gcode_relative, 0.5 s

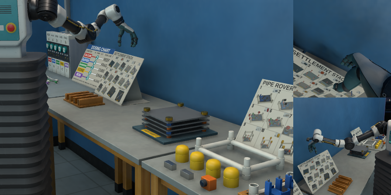R 567 -561 327, -5 7 -100, 38 -92 -8, 67, tips 15 4 125, 21 83 126, 4 89 126, -12 89 122, -27 85 110. Base. Camera -2172 -572 615, 97 -4 -22, -4 -100 0

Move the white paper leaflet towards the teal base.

G91 G1 X0.4 Y-23.3 Z-31.7 A5.3 B0.4 C5.7 S36.0
M100 (thumb) -0.1 14.5 -0.2
M100 (index) 0.0 -7.0 0.2
M100 (middle) 0.0 -12.4 0.1
M100 (ring) 0.0 -11.3 0.1
M100 (little) 0.1 -9.0 -0.4
